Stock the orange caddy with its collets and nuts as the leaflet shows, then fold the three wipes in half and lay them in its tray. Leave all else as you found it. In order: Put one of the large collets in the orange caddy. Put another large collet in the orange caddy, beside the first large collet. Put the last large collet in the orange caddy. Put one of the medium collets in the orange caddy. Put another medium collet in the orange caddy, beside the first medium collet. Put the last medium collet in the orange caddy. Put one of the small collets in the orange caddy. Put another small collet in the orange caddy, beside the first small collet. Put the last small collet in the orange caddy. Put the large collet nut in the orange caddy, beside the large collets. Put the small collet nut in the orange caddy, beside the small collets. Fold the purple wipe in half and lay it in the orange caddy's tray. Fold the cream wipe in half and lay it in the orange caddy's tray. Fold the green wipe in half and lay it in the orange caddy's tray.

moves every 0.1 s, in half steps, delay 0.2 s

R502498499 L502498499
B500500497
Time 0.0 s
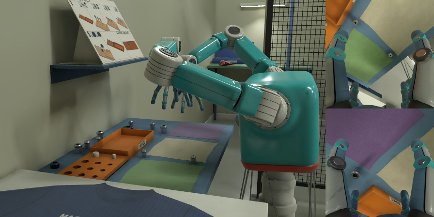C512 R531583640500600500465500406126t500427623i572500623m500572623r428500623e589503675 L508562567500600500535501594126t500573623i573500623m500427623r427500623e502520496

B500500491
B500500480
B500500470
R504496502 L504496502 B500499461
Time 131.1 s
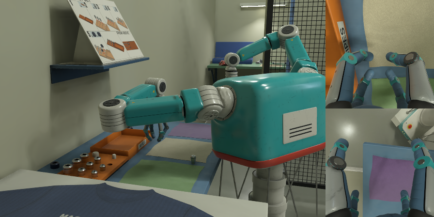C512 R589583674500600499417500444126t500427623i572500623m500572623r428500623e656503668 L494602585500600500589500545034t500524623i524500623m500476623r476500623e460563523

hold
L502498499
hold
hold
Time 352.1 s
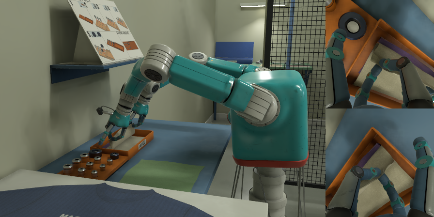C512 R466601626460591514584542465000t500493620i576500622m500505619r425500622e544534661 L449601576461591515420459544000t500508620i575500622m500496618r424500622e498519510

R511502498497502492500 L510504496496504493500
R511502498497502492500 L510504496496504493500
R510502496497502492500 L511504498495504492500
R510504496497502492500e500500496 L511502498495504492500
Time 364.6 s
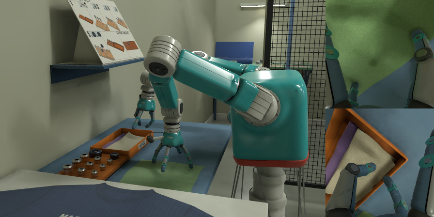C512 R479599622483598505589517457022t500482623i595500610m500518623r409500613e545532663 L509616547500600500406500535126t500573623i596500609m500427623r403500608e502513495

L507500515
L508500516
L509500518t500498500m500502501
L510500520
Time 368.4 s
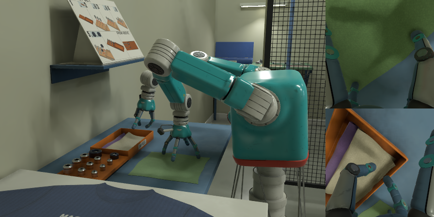C512 R479599622483598505589517457022t500482623i595500610m500518623r409500613e545532663 L518616571500600500407500536126t500572623i596500609m500428623r403500608e501515518

L502482499t500487500m500512500
L500480500500498500500t500488500m500511499
L499478498t500492500m500510499
L497478495t500494500m500511500
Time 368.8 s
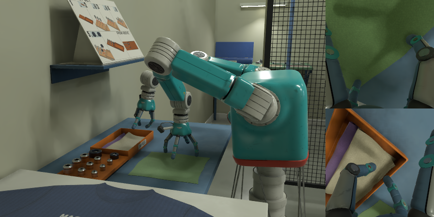C512 R479599622483598505589517457022t500482623i595500610m500518623r409500613e545532663 L518613570500600500406500535110t500562623i596500609m500438624r403500608e502514517

L491480489t500495500m500512500
Rt500492500m500508500 L485484484t500495500m500513500
R501496497t500491500m500509500 L479490478t500494500m500512500
R503496493501500497500 L475496476500498500500t500492500m500512500
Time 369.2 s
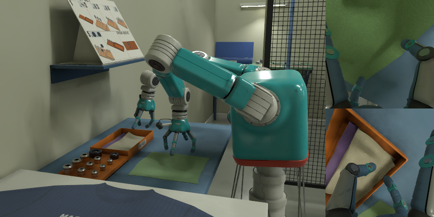C512 R479599622483598505589517457023t500482623i595500610m500518623r409500613e545532663 L516609569500600500406500535090t500554623i596500609m500451623r403500608e502512514

R505498490 L473498472t500492500m500512500
R506498487 L472498471t500492500m500512500
R508498483499498498500 L473498472t500491500m500507500
R509498480 L473496472t500488500m500505500
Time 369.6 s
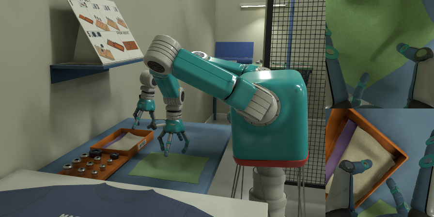C512 R480599620484599505589516457040t500473623i595500610m500527623r409500613e544532661 L510609564500600500406500534067t500545623i596500609m500465623r403500608e501512507

R509498477499498498500 L470496472500498500500t500488500m500504500
R512498474499498498500 L470496472t500498499m500504499
R513498468501496497500 L473498472t500494498i499500501m500513496r502500502
R513498465501496497500 L472498471500498500500t500499500i500500499m500501500r501500500
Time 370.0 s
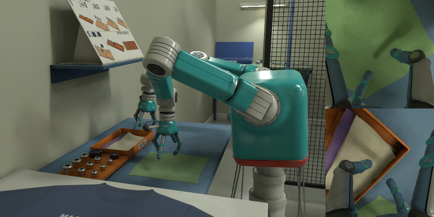C512 R481599616486599504590515459040t500473623i595500610m500527623r409500613e544532660 L504609557500600500406500533046t500532623i596500609m500472623r403500608e501514499

R514498463498498497500 L472498471t500493499i499500501m500506498r501500501e504500473
R516498461498498497500 L471496473t500500501i501500499m500495502r499500499
R516498461500496496500 L471496473499498503500t500499500m500500501
R515500460 L472498471t500500501m500495502
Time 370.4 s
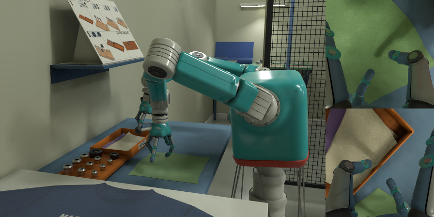C512 R484599608488599503591512461040t500473623i595500610m500527623r409500613e542532656 L497609551501600500405501532036t500528622i594500610m500478621r406500611e501514492

R515500460500496496500 L472496471r498500498
R516498461 L473496472
R516498461498496497500 L473498472500498500500
R516498459498496497500 L473498472
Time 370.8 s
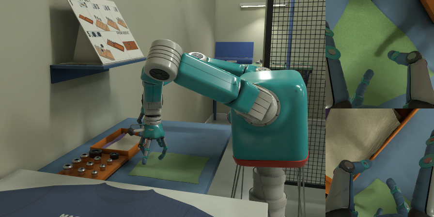C512 R487600599491600502593509463040t500473623i595500610m500527623r409500613e541533651 L491608545500600500405500532040t500528623i595500610m500474623r405500610e502515486

R515498460500496496500 L472496471r497500497
R516500461 L470496472
R516502461498496497500 L471496473500498500500
R512508464498496497500 L474498474
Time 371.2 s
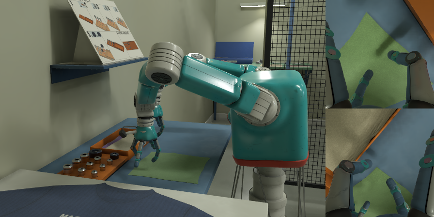C512 R491600590494600501594506466040t500473623i595500610m500527623r409500613e539533644 L483608538500600500405500531041t500528623i595500610m500473623r406500610e503517480

R511518469500498496500 L474498474
R508526476501498497500 L478498476
R504530483499496498500 L481502481
R502528489499496498500 L483506485500498500500
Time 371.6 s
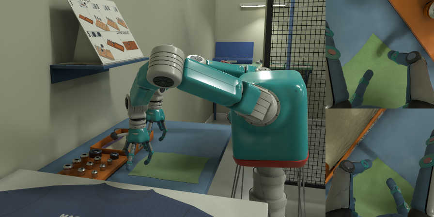C512 R493604583497600501595503468040t500473623i595500610m500527623r409500613e538536639 L478609533500600500405501530041t500528623i595500610m500473623r406500610e504519476

R500526493499498498500 L487512487
R501522494499498498500 L494514490
R503518493501498497500 L497514495
R501514494501498497500 L499510498
